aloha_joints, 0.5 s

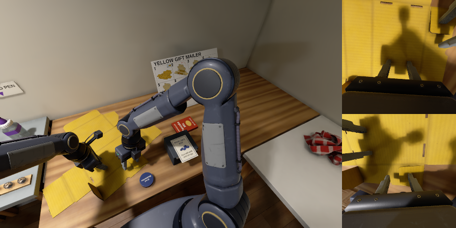R joints -21 35 9 111 -13 43 19, 368 3 30, -9 22 -97, 33 -91 -24, 50. L joints -5 29 4 113 -18 36 -48, 429 123 16, 8 -21 -97, -94 -34 0, 44. Torso joints 420. Base. Camera 43 -34 634, 62 -29 -73, -43 -90 0
[-0.087, 0.509, 0.072, 1.975, -0.313, 0.624, -0.841, 0.40, -0.364, 0.618, 0.149, 1.933, -0.225, 0.746, 0.335, 0.46, 0.420, 0.000, 0.000, 0.000]

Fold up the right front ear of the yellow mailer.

[-0.086, 0.534, 0.062, 1.986, -0.320, 0.588, -0.832, 0.40, -0.466, 0.487, 0.032, 1.961, -0.394, 0.906, 0.426, 0.02, 0.419, 0.000, 0.000, 0.000]
